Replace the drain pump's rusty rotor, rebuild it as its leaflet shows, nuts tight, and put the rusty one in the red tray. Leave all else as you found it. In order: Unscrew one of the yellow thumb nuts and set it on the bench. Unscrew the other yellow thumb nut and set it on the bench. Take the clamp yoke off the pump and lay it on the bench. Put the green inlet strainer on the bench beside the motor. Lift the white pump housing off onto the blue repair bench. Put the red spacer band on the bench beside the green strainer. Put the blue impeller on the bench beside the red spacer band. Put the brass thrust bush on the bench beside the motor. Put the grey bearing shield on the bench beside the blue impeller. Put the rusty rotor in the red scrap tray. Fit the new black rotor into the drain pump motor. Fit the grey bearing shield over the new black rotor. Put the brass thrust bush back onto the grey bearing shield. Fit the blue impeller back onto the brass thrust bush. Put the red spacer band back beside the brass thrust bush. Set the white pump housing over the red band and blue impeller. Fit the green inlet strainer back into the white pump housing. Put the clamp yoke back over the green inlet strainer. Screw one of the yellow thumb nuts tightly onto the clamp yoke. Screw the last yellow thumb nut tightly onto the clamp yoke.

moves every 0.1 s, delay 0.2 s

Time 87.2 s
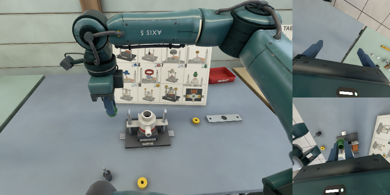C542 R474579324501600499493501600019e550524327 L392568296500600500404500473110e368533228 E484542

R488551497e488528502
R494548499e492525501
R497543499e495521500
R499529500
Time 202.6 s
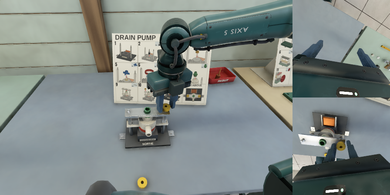C542 R516582330500600500587500550034e588514316 L392568296500600500404500473110e368533228 E484542

R500500500500445500500
R500500500500444500500e500506502
R500500500500445500500
R500500500500445500500
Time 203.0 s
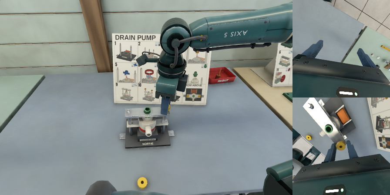C542 R516582330500600500520500598034e589518317 L392568296500600500404500473110e368533229 E484542

R500501500500445500500e501505501
R500500500500445500500
R500499500500444500500
R500500500499445500500e502504501
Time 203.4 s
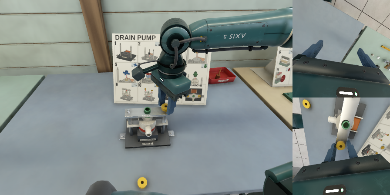C542 R516582330500600500442500581034e590520317 L392568296500600500404500473110e368533228 E484542

R500501500499444500500
R500500500500445500500
R500500500500444501500
R500500500500445501500e502504500
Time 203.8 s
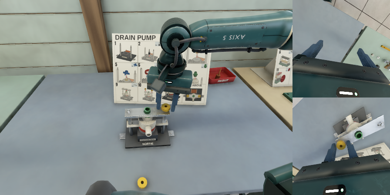C542 R516582330500600500401500511034e590522318 L392568296500600500404500473110e368533228 E484542

R500500500500445500500
R500500500500445500500
R500500500500452500466
R500500500500491500500e499498500
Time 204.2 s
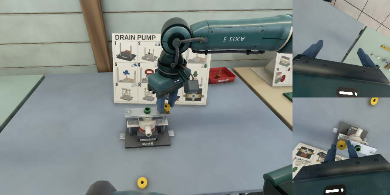C542 R516581330500600500425500434034e590525318 L392568296500600500404500473110e368533228 E484542

R500500500500532500500
R500500501501552499500
R500500501501556499500e499494499
R500500501500557500500
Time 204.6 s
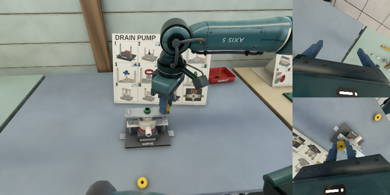C542 R516582330500600499437499422026e590525319 L392568296500600500404500473110e368533229 E484542

R500500501500556500500
R500500501500556500500e499491498
R500500501500555500500
R500500501500555499500
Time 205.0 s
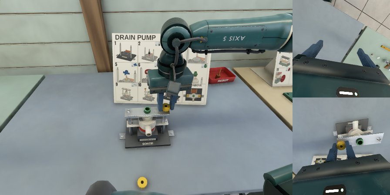C542 R516581330500600500400500495026e590523318 L392567296500600500404500473110e368533229 E484542

R500500501500555499500
R500500501500555499500e498493499
R500500501500556499500
R500500501500555499500
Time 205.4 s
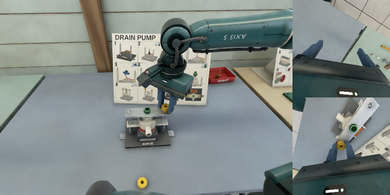C542 R516582329500600500429500570026e590521318 L392567296500600500404500473110e368533229 E484542

R500500501500556499500e497493499
R500500501500556499500
R500500502500556500500e497491498
R500500502500556500500
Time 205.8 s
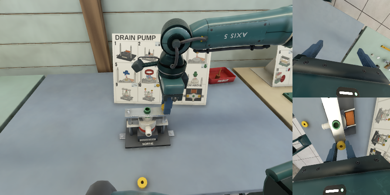C542 R516582329500600500504500600026e590518317 L392568296500600500404500473110e368533229 E484542

R500500502500556500500
R500500502500555500500e497492498
R500500502500555500500
R500500502500556500500
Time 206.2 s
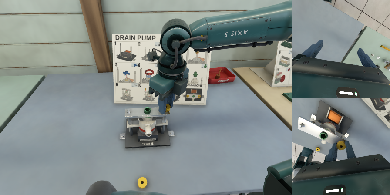C542 R516582329500600500577500563026e589515316 L392568296500600500404500473110e368533229 E484542

R500500502500555500500e497490497
R500500502500555500500
R500500502500556500500
R500500502500555500500e496490497
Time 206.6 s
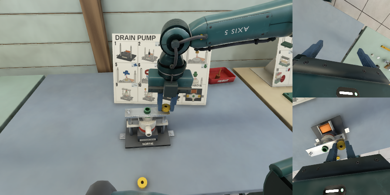C542 R516582329500600500599500486026e588511315 L392568296500600500404500473110e368533229 E484542

R500500502500555500500
R500500502500556500500
R500500502500552500500
R501500502500532500500e497491496
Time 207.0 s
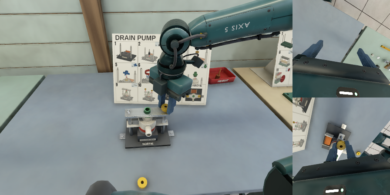C542 R516582329500600500556500417026e587508314 L392568296500600500404500473110e368533229 E484542

R501500502500512500500
hold
hold
R500500502500476499510
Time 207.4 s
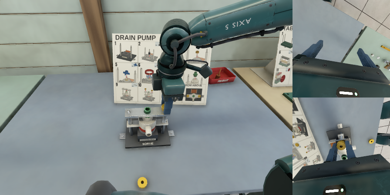C542 R516582329500600500509500400026e586504313 L392568296500600500404500473110e368533229 E484542

R500500502500453500508
R500500500500445500500
R501500500500445500500
R500500500500444500500e503508503
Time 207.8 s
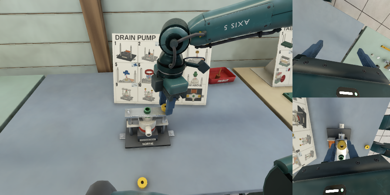C542 R516582330500600500542500409034e586507313 L392568296500600500404500473110e368533228 E484542

R500500500500444500500
R500500499500445500500
R500500499500444500500
R500500500500445501500e502506501
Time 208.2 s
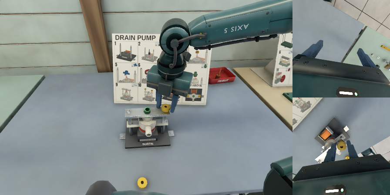C542 R516582330500600500595500470034e587511315 L392568296500600500404500473110e368533228 E484542

R500500500500444501500
R500500500500445500500
R500500500500445500500
R500500501500444500500e501506502
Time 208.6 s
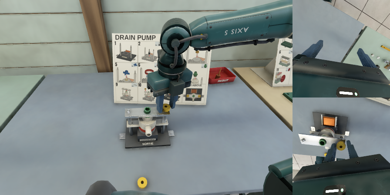C542 R516582330500600500586500551034e589514316 L392568296500600500404500473110e368533228 E484542

R500500500500445500500
R500500500500444500500
R500501500500445501500e502506501
R500500500500446501500
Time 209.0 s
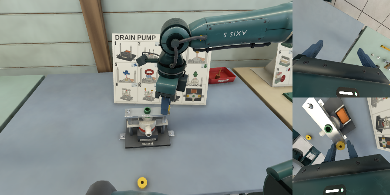C542 R516582330500600500520500598034e589517317 L392568296500600500404500473110e368533228 E484542

R500500499500444500500
R500500500500444500500
R500500500500444500500e500504501
R500500500500445500500
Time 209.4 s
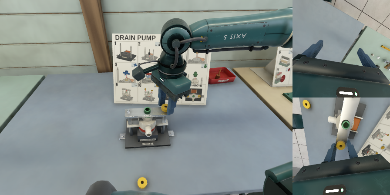C542 R516582330500600500441500581034e590521318 L392568296500600500404500473110e368533228 E484542

R499500500500445500500
R500500501500445500500e500504501
R500500500500445500500
R500500500500445500500
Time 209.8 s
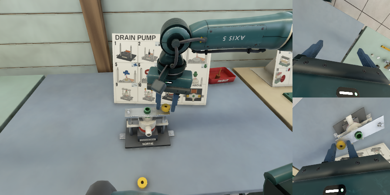C542 R516582330500600500401500510034e590523318 L392568296500600500404500473110e368533229 E484542

R500501500500444500500e501505501
R500500500500445501500
R500500500500452500466
R500500500500492500500
